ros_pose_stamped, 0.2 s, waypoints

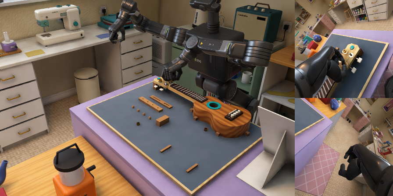R 424 -386 179, 0 0 -100, 100 0 0, 10, tips 18 29 107, 18 65 107, 6 44 74, -10 40 66, -22 39 59. L 395 29 76, 3 -2 -100, -87 50 -4, 3, tips 18 -34 106, 18 -58 108, 7 -45 63, -10 -42 56, -22 -42 51. Base. Camera 1245 870 686, -55 -66 -51, -77 64 -1
right_pose: {position: {x: 0.4240, y: -0.3856, z: 0.1786}, orientation: {x: -0.705, y: -0.709, z: -0.001, w: 0.000}}
right_gripper: {position: 0.0100}
right_thumb: {thumb_x: 0.0176, thumb_y: 0.0294, thumb_z: 0.1066}
right_index: {index_x: 0.0175, index_y: 0.0650, index_z: 0.1074}
right_middle: {middle_x: 0.0065, middle_y: 0.0436, middle_z: 0.0738}
right_ring: {ring_x: -0.0100, ring_y: 0.0400, ring_z: 0.0658}
right_little: {little_x: -0.0215, little_y: 0.0394, little_z: 0.0593}
left_pose: {position: {x: 0.3950, y: 0.0286, z: 0.0763}, orientation: {x: -0.500, y: 0.866, z: -0.017, w: 0.008}}
left_gripper: {position: 0.0029}
left_thumb: {thumb_x: 0.0176, thumb_y: -0.0336, thumb_z: 0.1061}
left_index: {index_x: 0.0183, index_y: -0.0579, index_z: 0.1083}
left_middle: {middle_x: 0.0066, middle_y: -0.0452, middle_z: 0.0626}
left_ring: {ring_x: -0.0100, ring_y: -0.0423, ring_z: 0.0560}
left_little: {little_x: -0.0220, little_y: -0.0420, little_z: 0.0506}
base: {forward: 0.0000, left: 0.0000, turn_left: 0.000}

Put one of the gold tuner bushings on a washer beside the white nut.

right_pose: {position: {x: 0.4243, y: -0.3856, z: 0.1785}, orientation: {x: -0.705, y: -0.709, z: -0.001, w: 0.000}}
right_gripper: {position: 0.0105}
right_thumb: {thumb_x: 0.0177, thumb_y: 0.0289, thumb_z: 0.1060}
right_index: {index_x: 0.0174, index_y: 0.0648, index_z: 0.1074}
right_middle: {middle_x: 0.0065, middle_y: 0.0438, middle_z: 0.0734}
right_ring: {ring_x: -0.0100, ring_y: 0.0399, ring_z: 0.0657}
right_little: {little_x: -0.0212, little_y: 0.0394, little_z: 0.0586}
left_pose: {position: {x: 0.3954, y: 0.0278, z: 0.0736}, orientation: {x: -0.499, y: 0.866, z: -0.019, w: 0.010}}
left_gripper: {position: 0.0001}
left_thumb: {thumb_x: 0.0177, thumb_y: -0.0391, thumb_z: 0.1037}
left_index: {index_x: 0.0195, index_y: -0.0519, index_z: 0.1055}
left_middle: {middle_x: 0.0067, middle_y: -0.0445, middle_z: 0.0635}
left_ring: {ring_x: -0.0096, ring_y: -0.0411, ring_z: 0.0571}
left_little: {little_x: -0.0216, little_y: -0.0420, little_z: 0.0505}
base: {forward: -0.0001, left: -0.0004, turn_left: 0.000}
